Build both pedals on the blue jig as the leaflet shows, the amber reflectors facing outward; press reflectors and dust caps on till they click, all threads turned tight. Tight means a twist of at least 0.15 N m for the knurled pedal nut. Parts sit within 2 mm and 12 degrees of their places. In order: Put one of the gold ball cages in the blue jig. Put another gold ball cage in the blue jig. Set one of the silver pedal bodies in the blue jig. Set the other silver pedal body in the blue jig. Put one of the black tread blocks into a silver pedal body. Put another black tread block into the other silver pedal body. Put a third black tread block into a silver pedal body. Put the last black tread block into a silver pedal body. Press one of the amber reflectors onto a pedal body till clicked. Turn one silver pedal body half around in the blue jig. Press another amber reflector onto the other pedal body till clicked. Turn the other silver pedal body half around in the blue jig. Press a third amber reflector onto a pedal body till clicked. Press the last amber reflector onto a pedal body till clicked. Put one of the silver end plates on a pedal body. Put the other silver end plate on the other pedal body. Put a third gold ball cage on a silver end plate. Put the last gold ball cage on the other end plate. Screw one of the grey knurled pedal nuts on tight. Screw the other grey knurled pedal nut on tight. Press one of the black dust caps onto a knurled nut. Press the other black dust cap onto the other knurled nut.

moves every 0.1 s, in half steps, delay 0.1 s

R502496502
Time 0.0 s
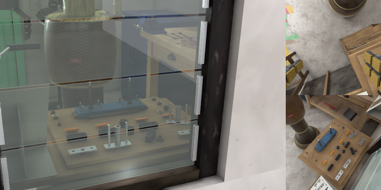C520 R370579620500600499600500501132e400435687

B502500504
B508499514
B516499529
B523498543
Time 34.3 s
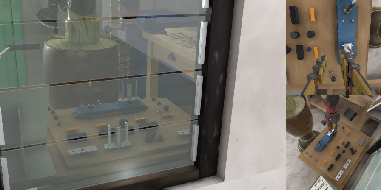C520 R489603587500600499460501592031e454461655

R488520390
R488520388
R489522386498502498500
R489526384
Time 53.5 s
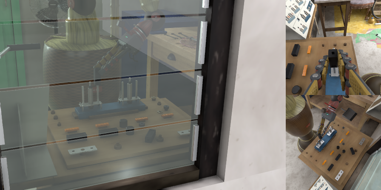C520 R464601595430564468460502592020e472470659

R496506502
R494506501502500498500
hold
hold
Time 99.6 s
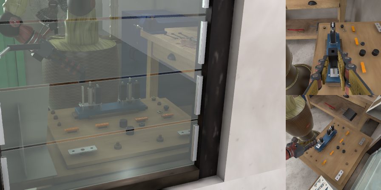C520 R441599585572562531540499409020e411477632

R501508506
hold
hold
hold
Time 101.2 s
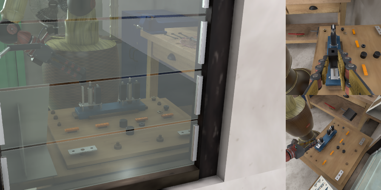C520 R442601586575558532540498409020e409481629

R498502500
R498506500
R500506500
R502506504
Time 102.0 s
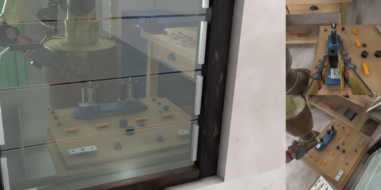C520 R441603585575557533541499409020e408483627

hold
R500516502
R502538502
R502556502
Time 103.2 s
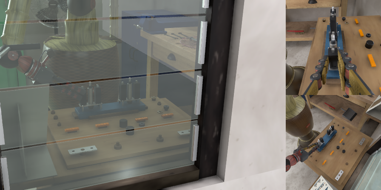C520 R441621585575557533541499409020e406495619

R500496502500500500510
hold
hold
hold
hold
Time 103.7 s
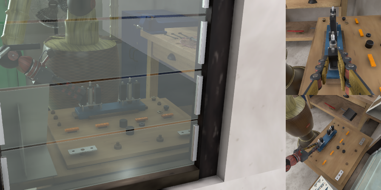C520 R441621585575557533541499409020e406495619

hold
R500494502
R492476499
R483452494
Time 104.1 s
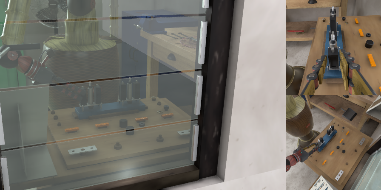C520 R441621585575557533541499409030e406495619

R487422492498500504500
R503410494497500508500
R524434487492500517500
R537478478487500529494
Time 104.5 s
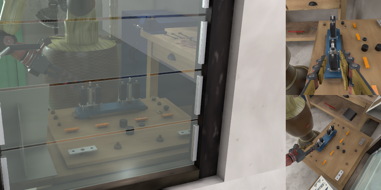C520 R439608583574559532541499409030e407486625

R542514470486500535500
R540528468484500534500
R538536470484500534500
R537536472482502536500
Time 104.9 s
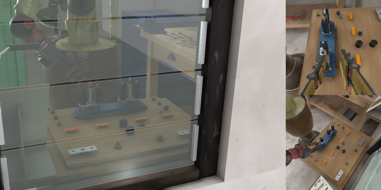C520 R447608578559577526541500409030e418478629

R539536472482502536500
R541536472482502536500
R540540470482500536500
R540538470482500536500
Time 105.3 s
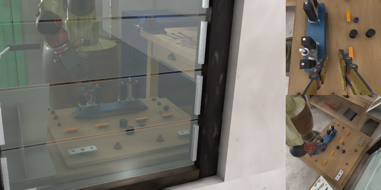C520 R455616571538591517540500408024e429476631

R540538470482502536500
R539536472484502534500
R535534474484500532500
R529532477487500527500
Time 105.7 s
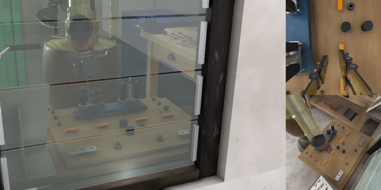C520 R463625564514599506539500408024e442478629

R517530488490500517500
R509524495495500509500
R502512500
R498502500
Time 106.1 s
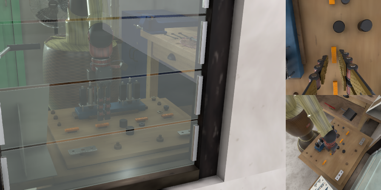C520 R467631561500600500539500408024e450483627

hold
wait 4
R498498502
hold
hold
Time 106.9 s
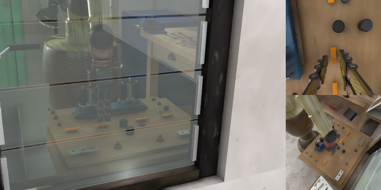C520 R467632561500600500539500408024e450483627

R498496502
hold
R500504502
R500518502498500498500
R500526502
R500524502
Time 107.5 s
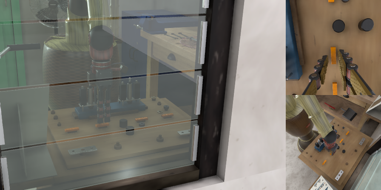C520 R467634561500600500539500408024e450484626

R500512500
hold
hold
R500496502498502500475
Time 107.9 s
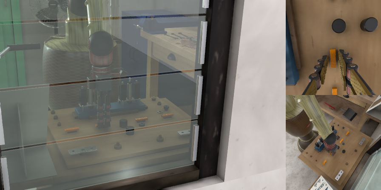C520 R467638560501600500539499408024e450486624

R500498502
R500498502500500500500
hold
hold
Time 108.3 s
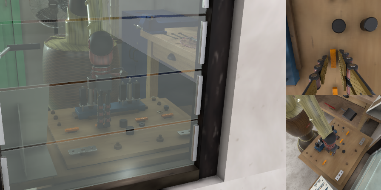C520 R467638561501600499539499408024e450486624

hold
hold
hold
hold
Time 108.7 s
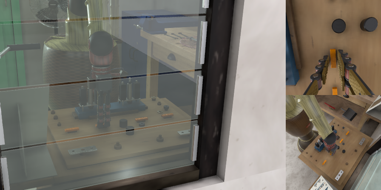C520 R467638560501600499539499408017e450486624

hold
hold
hold
hold
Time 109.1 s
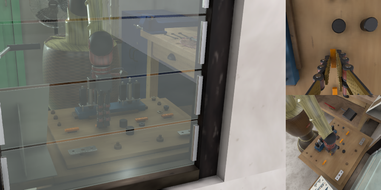C520 R467638561501600499539499408012e450486624

hold
R489480507501500494500
R474466513505500489500
R453464523511500477500
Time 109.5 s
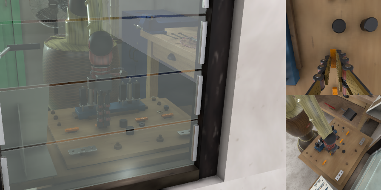C520 R467637561502600499539499408012e449486625

R436478531515500470500
R430486534516500464500
R432486533516500462500
R440486530516500462500
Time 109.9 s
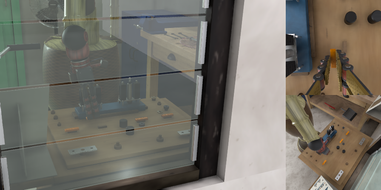C520 R455632566520598507539499408012e436482626

R449486526516500464500
R457490523518500464500
R465490522518500464500
R472490517516500464500
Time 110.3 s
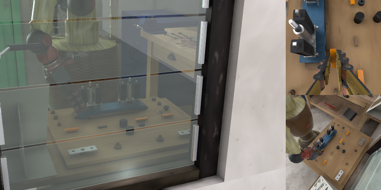C520 R444630572545588518539499408012e421486623

R476492515516502464500
R480492514516502464500
R484494514516500464500
R489494511516500464500
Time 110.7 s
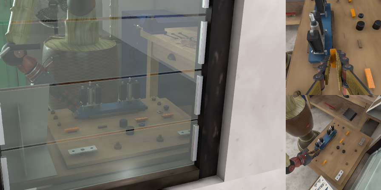C520 R439629574566571526538499408012e409496618

R493496509516500462500
R493494507516500462500
R495494508518500464500
R495494509518500464500
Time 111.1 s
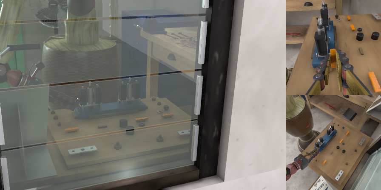C520 R436628576581548533538499408012e400509612

R497496510516500464500
R497496512516500464500
R498496514516500464500
R502494520516500468500
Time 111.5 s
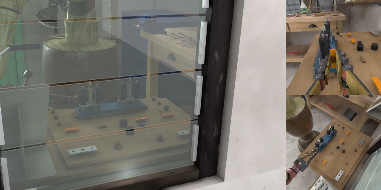C520 R435627577590523537538499408012e394525607

R503494527513502471500
R507496531508500481500
R507498531505500489500
R506496521
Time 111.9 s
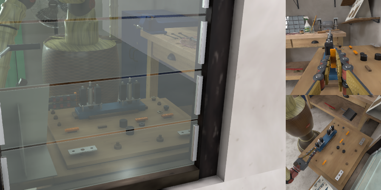C520 R435626581593501537537499407012e391536606

hold
hold
R502498502
hold
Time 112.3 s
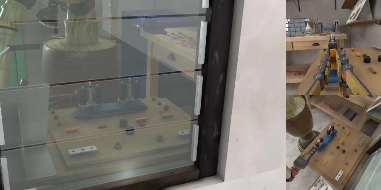C520 R436626583593499537537500407012e391536606

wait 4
R504496504
hold
hold
hold
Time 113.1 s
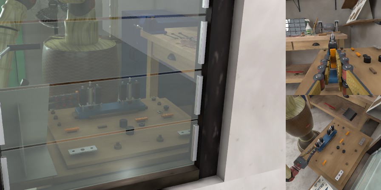C520 R437626584593499538538500407012e391536606

R504498502498496500500
R509498505498494502500
R513496508
R515496510
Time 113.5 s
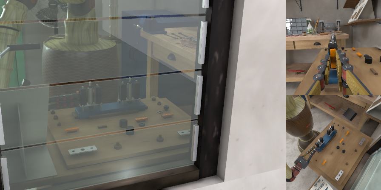C520 R438627584592500540540499408012e393536605

R515496510
R515496510
R519498510500498500500
R523498513
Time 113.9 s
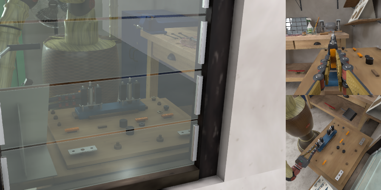C520 R439626585592500540540499408012e394535605

hold
R519498512
R509498507
R502498504
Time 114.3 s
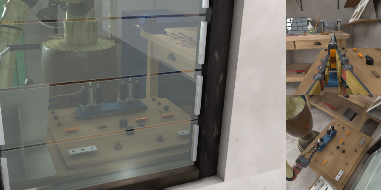C520 R440626585591500540540499409012e394534605

R496498502
R490498499
R490498499
hold
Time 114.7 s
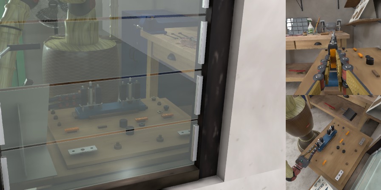C520 R439626584591500541541499409012e394535605

hold
R500498502
R504498502498500500510
R504498502
R504496502
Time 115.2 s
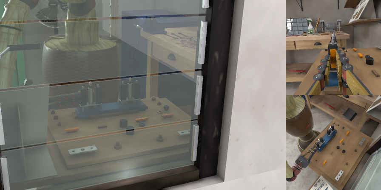C520 R439626584591500541541499409012e394535605

hold
hold
hold
R498494502
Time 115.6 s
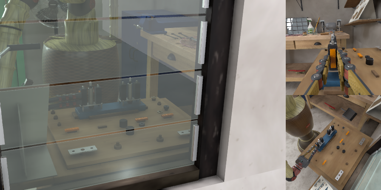C520 R439626584591500541541499409021e394535605

R483484494
R465472486500500502500
R462456484495500509500
R467450488490500521500
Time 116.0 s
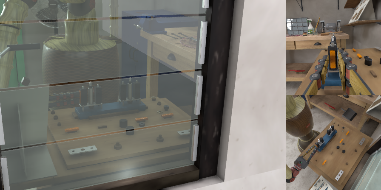C520 R436624583591500541541499409022e392534605

R483456492485500530500
R494476499484500534500
R502488502484500536500
R502494502484498536511
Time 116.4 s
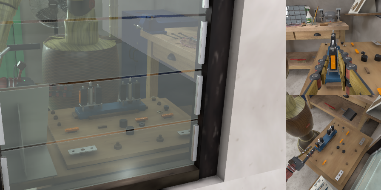C520 R432617581590521539540498408022e392517610

R502494502484498536500
R502496504484500536500
R504494504482500536500
R506494505482500536500
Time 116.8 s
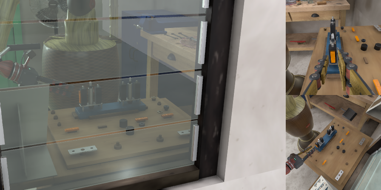C520 R432616581581547535540499409025e398501617

R509494505484500538500
R509492507484500538500
R513490508484500538500
R515488510484500536500
